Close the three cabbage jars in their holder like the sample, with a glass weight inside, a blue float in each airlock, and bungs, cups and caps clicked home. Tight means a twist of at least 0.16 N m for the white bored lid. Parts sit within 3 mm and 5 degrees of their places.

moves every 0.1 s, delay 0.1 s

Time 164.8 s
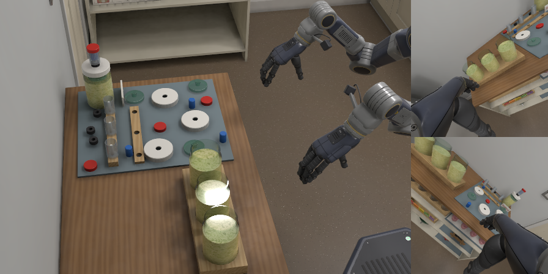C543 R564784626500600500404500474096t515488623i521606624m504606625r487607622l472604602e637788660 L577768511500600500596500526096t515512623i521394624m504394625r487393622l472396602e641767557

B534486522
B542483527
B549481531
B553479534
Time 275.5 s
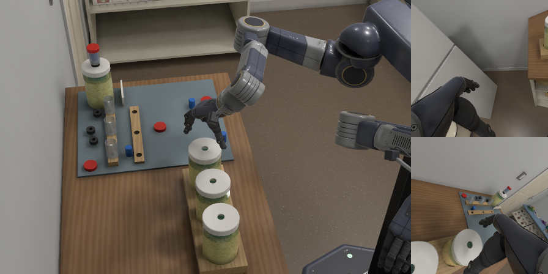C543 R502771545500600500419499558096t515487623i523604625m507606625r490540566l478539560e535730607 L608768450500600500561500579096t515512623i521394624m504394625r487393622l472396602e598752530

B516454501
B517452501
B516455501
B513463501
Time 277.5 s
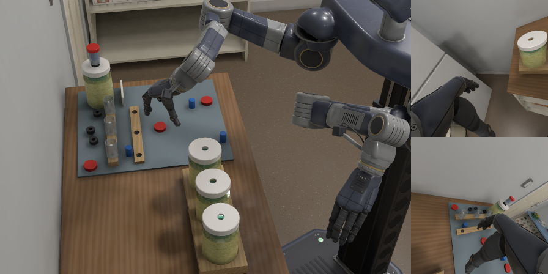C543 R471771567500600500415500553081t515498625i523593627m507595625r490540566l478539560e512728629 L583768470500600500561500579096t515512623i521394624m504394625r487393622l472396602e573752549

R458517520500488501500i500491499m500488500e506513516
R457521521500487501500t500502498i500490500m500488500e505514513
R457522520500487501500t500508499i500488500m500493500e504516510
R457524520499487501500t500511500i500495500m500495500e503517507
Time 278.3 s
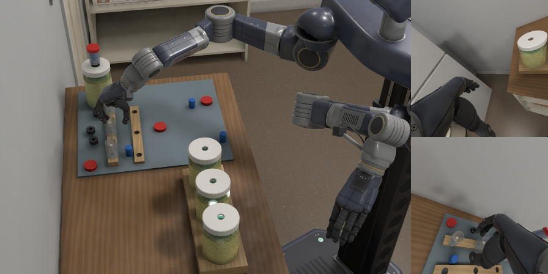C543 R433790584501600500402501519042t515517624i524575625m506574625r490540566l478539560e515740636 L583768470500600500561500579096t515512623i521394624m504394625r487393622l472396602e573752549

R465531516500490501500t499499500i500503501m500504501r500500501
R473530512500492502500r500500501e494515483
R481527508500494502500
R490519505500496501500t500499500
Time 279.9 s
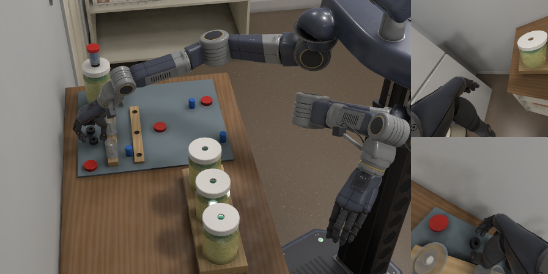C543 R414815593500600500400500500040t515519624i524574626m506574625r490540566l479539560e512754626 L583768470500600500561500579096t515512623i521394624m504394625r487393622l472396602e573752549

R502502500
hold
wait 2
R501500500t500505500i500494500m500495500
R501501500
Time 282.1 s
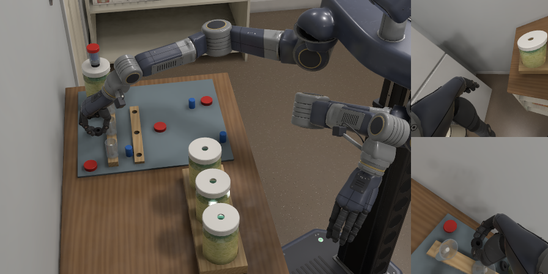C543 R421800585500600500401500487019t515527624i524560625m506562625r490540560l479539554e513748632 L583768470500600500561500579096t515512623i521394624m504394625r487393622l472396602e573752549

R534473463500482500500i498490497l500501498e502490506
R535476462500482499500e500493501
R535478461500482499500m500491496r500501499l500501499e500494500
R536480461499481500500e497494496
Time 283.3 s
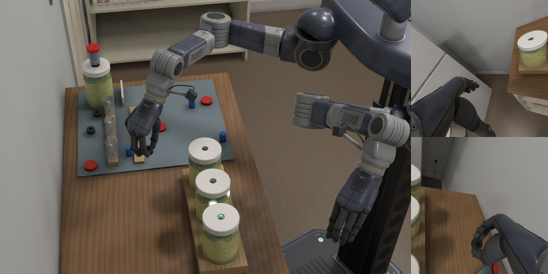C543 R466774535499600500443500418018t515528624i523560626m506563625r490543556l478541551e511739627 L583768470500600500561500579096t515512623i521394624m504394625r487393622l472396602e573752549

R536491461500481500500e492498472
R536492461500481500500e493499471
R536493461500481500500e494499469
R537494461500482499500e495499466
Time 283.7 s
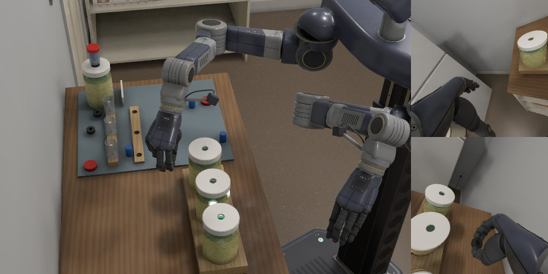C543 R482771518499600500470500405018t515528624i523560626m506563625r490543556l478541551e507738616 L583768470500600500561500579096t515512623i521394624m504394625r487393622l472396602e573752549

R537495460500482500500e496499464
R536496460499481500500e498500462
R536499461499481500500
R535501463500482500500
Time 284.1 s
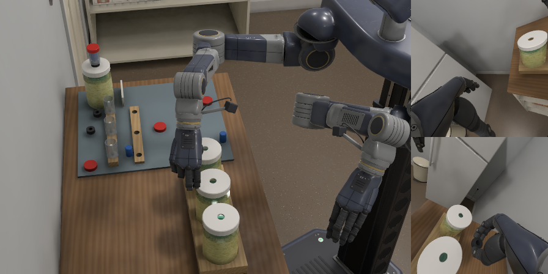C543 R497769500500600500498500400018t515528624i523560626m506563625r490543556l478541551e506738600 L583768470500600500561500579096t515512623i521394624m504394625r487393622l472396602e573752549

R531505468500485500500
R525508474500488500500
R516509484500492500500e504504483
R508508493499496500500e502503493
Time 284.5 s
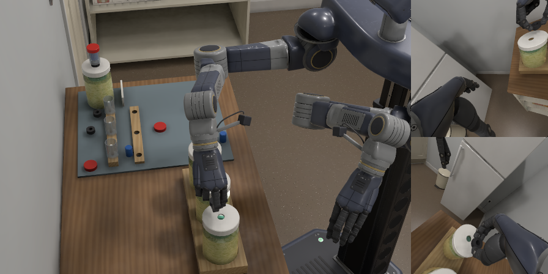C543 R510771486500600500522500402018t515528624i523560626m506563625r490543556l478541551e508740585 L583768469500600500561500579096t515512623i521394624m504394625r487393622l472396602e573752549

R503505498
hold
hold
hold
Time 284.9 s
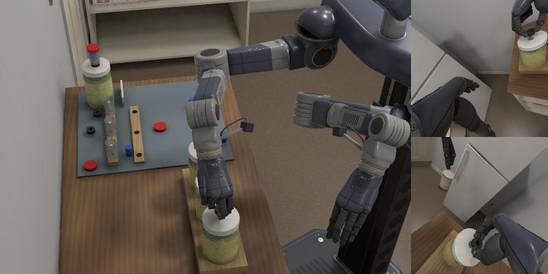C543 R512774484500600500525500403018t515528624i523560626m506563625r490543556l478541551e508741583 L583768470500600500561500579096t515512623i521394624m504394625r487393622l472396602e574751549

hold
hold
hold
R501500501
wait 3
R502502500501500497500
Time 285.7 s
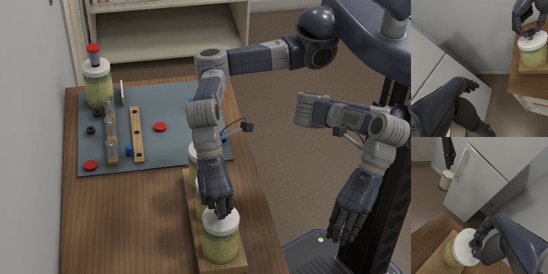C543 R512774484500600500525500403018t515528624i523560626m506563625r490543556l478541551e508741583 L583768470500600500561500579096t515512623i521394624m504394625r487393622l472396602e574751549

R503505500501500495500
R502506500
R501506500
R501505500
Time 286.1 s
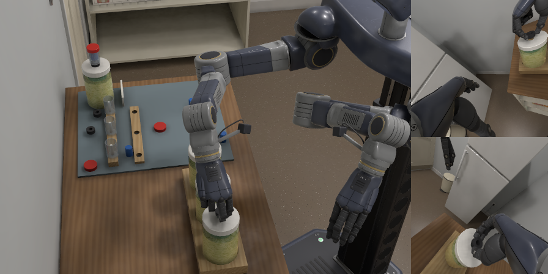C543 R512776484505600500525499403018t515528624i523560626m506563625r490543556l478541551e508743583 L583768470500600500561500579096t515512623i521394624m504394625r487393622l472396602e574751549

R502504501
hold
R501500500
hold
hold
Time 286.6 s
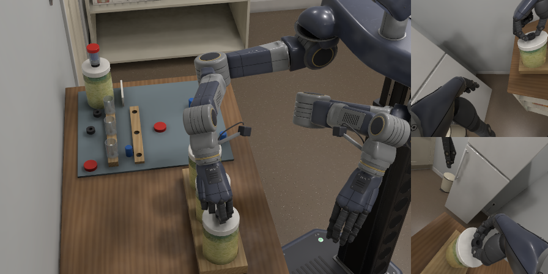C543 R513777484505600500525499403018t515528624i523560626m506563625r490543556l478541551e509744583 L583768470500600500561500579096t515512623i521394624m504394625r487393622l472396602e574751549

R501501500500503500500t502517495i499491497m499493498
R501502500500508500500t501515496i499492497m499494498
R501501501500521502500t501513497i499493498m500494498
R501500500501534505500t501511497i499494498m500495498e496480511
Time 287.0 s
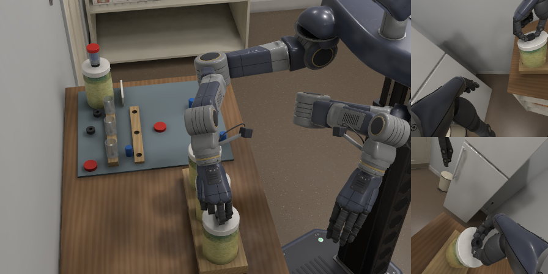C543 R512778484505600500520499402019t515528624i524560626m506563625r490543556l478541551e508744584 L583768470500600500561500579096t515512623i521394624m504394625r487393622l472396602e574751549

R502499500501541504500t501510497i499495498
R501499500500543501500
R501499499500543500500t501509498m500495498
R501500499500543500500
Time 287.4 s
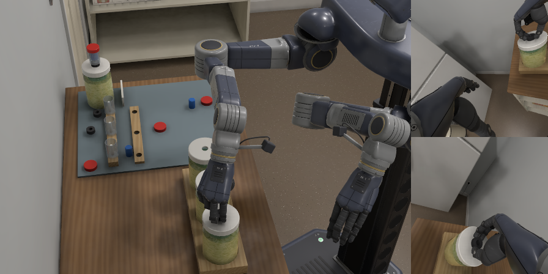C543 R512778484500600500463500407019t514528624i524560625m506563625r490543556l478541551e508735585 L583768470500600500561500579096t515512623i521394624m504394625r487393622l472396602e573752549

R500499500500543500500e510487469
R500499500500544500500
R500500500500544501500e517493461
R501500501500541500500t503509498i499497499
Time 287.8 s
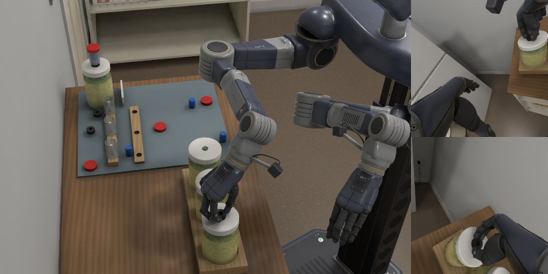C543 R512778483500600500414500449019t513528624i524559625m506564626r490543556l478541551e512729573 L583768469500600500561500579096t515512623i521394624m504394625r487393622l472396602e574751549

R501499501500527500500
Rt505508498m500493497
R501498502m500492497
R501496502
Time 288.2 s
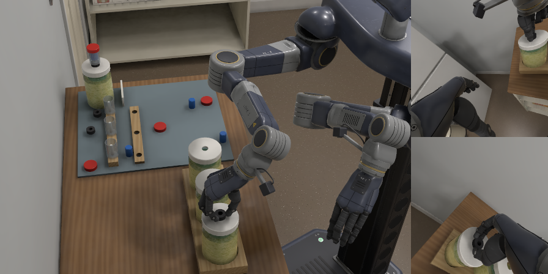C543 R512778483500600500401500487020t512528624i524559625m506566626r490543556l478541551e517729563 L583768469500600500561500579096t515512623i521394624m504394625r487393622l472396602e574751549

hold
hold
R501496502t499505499i500499500m499494498
R501495502t499502500m500498499
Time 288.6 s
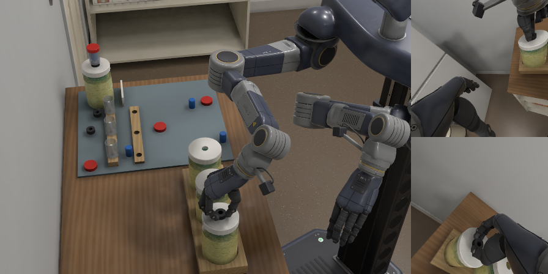C543 R512778483500600500401500486018t517529624i523558625m507565626r490543556l478541551e517729563 L583768469500600500561500579096t515512623i521394624m504394625r487393622l472396602e574751549

Rt500499500i500501500m500501500
R501499501t500498500i500502500m500502500e501496499
R501502501t500496500i500503500m500504500
R501503501t500495500i500504500m500504500
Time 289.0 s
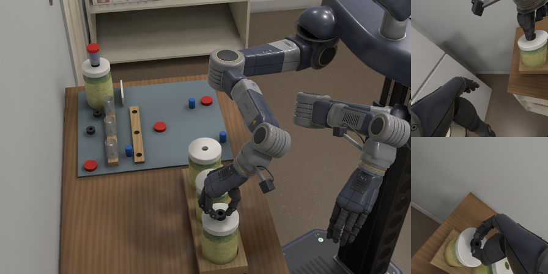C543 R512777483500600500401500486020t517528624i524560625m507566626r490543556l478541551e517727563 L583768469500600500561500579096t515512623i521394624m504394625r487393622l472396602e574751549

Rt500498500
Rt500501500
R501500501t500501500
hold
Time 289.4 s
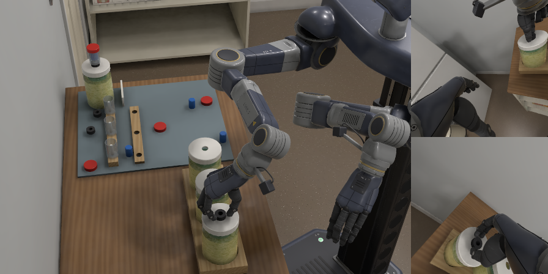C543 R512778483500600500401500486027t517526624i524564625m507570626r490543556l478541551e517728563 L583768470500600500561500579096t515512623i521394624m504394625r487393622l472396602e574751549

Rt498502500i500497500m500495499r500497510l501498509
R501501502i500496500m500494499
R500501503t498503501i500501501m500494500
R500501503t499498501i500501500m500495500
Rt500503499i499497499m500500499
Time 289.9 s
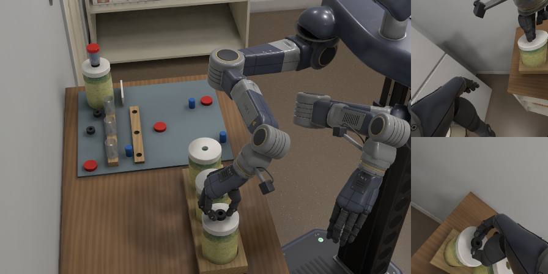C543 R511778484500600500401500486023t516526624i524563626m507565625r490540565l479539560e517728563 L583768469500600500561500579096t515512623i521394624m504394625r487393622l472396602e574751549

Rt501508498i499493498m499499499r500501498l500500498
R501499501500499500500t500508498i499494499m499498499r500500497
R501499501500492500500t500505499i499496499m500499500l501500497
R501499501500484500500r500500497
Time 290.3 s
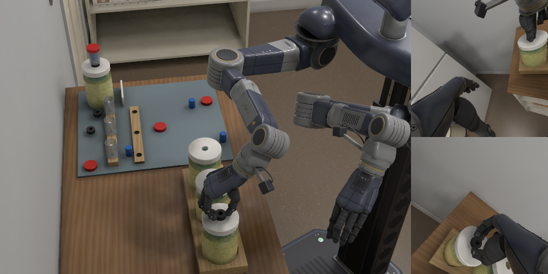C543 R511778484500600500401500484021t515527624i524563626m506563625r490540564l479539558e516728564 L583768469500600500561500579096t515512623i521394624m504394625r487393622l472396602e574751549

R501499501500480500500t500506498i499495498m500499499r500500497l501500498
R501499501500480500500t500507498i499494498m500498499l500500498
R502499500500488500500t499508498i499493498r500500497l500500498
R502499500t499509498i499492498l500500498
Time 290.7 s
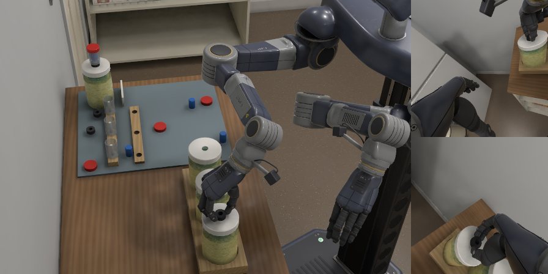C543 R511778484500600500409500458021t517527624i524564626m506563624r490540561l479539555e513729570 L583768470500600500561500579096t515512623i521394624m504394625r487393622l472396602e574751549

R502499500499499500500t498508498r500501497l500501498
Rt498509498m500498499l500501498
R501499501500500500500t499511498i499491498m500497499r500501498l500501498
Rt499509498i499493498m500498499e501497498
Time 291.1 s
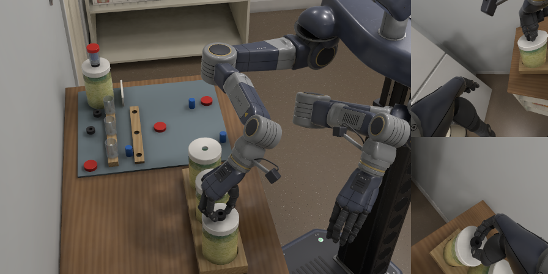C543 R511778484500600500410500457020t516528624i524564626m506563624r490541558l478540553e512729571 L583768470500600500561500579096t515512623i521394624m504394625r487393622l472396602e574751549

Rt500503499i500498499m500499500r500500501l500500501
Rt500499500i500501500m500501500
Rt500498500i500502500m500502500
Rt500496500i500503500m500504500
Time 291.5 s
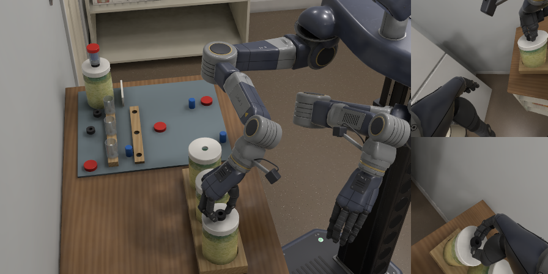C543 R511778484500600500410500457023t516527624i524565626m506563624r490541558l478541553e512729571 L583768470500600500561500579096t515512623i521394624m504394625r487393622l472396602e574751549

Rt500495500i500504500m500505500
Rt499496500i500507500m500506501r500500502l501499502
Ri500505500m500505501r500499504l501498503
Rl501499503
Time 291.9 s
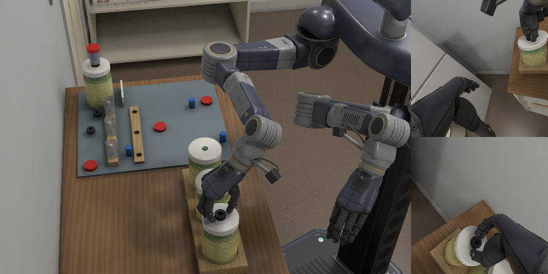C543 R511778484500600500410500457033t516522624i524571626m506570625r490541560l478540554e512729571 L583768470500600500561500579096t515512623i521394624m504394625r487393622l472396602e574751549

Rm500502500r500499503l501499503
Rr500500502l500500502
R501498500r500500502l500500502
R501496500r500500502
R502488501r500500502l500500501
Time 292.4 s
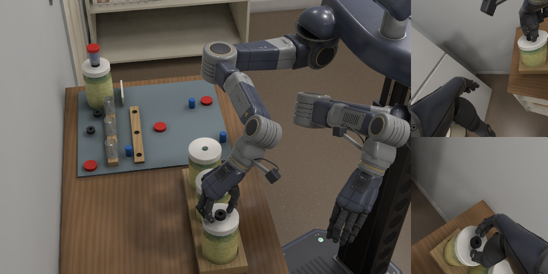C543 R511778484500600500410500457036t515521624i524573626m506572625r490540564l479539558e512729571 L583768470500600500561500579096t515512623i521394624m504394625r487393622l472396602e574751549

R502479501l500500501
R501476501r500501501
R501479500
R501488500e502492499
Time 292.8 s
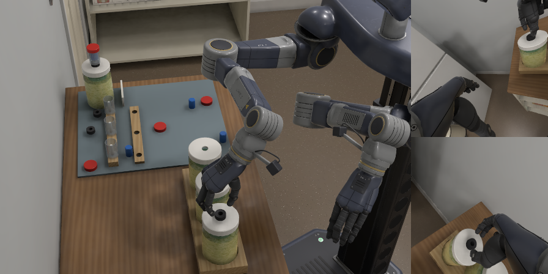C543 R512771484500600500410500457036t515521624i524573626m506572625r490540566l479539560e513726571 L583768470500600500561500579096t515512623i521394624m504394625r487393622l472396602e574751549

R501496500
hold
hold
B500499500
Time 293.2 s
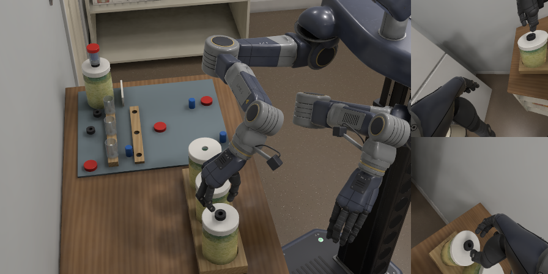C543 R511768484500600500410500457036t515521624i524573626m506572625r490540566l479539560e513723571 L583768469500600500561500579096t515512623i521394624m504394625r487393622l472396602e574751549

B496492500
B490478499
B483465499
B479457499
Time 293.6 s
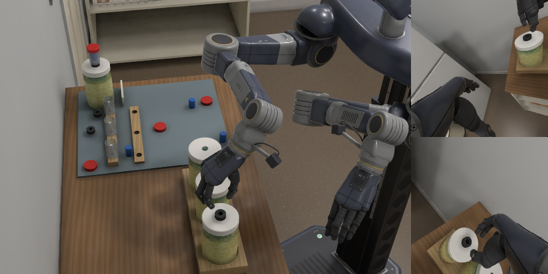C543 R511768489500600501410500457036t515521624i524573626m506572625r490540566l479539560e513723576 L583769474500600501561499579096t515512623i521394624m504394625r487393622l472396602e573751554

B478454498
B481458498
B486469499
B493485500
